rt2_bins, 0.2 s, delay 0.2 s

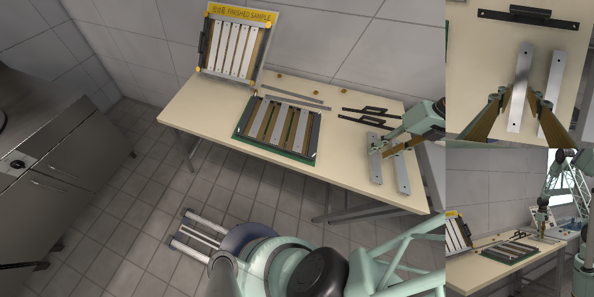R 621 -271 45, 0 0 -100, 2 -100 0, 47. Base. Camera 42 236 634, 47 20 -86, 39 -92 0

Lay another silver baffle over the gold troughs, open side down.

0 128 128 126 128 128 128 188 128 128 128
